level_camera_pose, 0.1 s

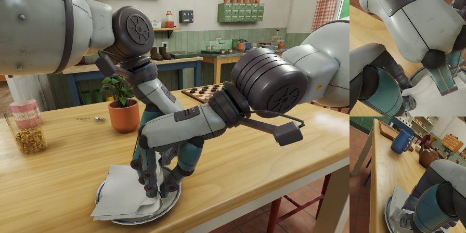R -45 246 275, -32 95 0, -95 -32 -2, 0, tips 19 42 154, 26 62 154, 6 62 154. L -48 247 366, -31 95 0, -95 -31 -1, 0, tips 22 -45 153, 28 -67 154, 5 -62 155. Camera 302, -2 38 92, 100 4 0
R489562319468595500405468498000t500500500i500500500m500500500 L488562341469595500405469499000t500500500i500500500m500500500

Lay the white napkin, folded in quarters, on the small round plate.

R491563319468595500405468498000t505531489i503482492m501492495 L490563341470595500405470499000t503474489i500516493m501510495
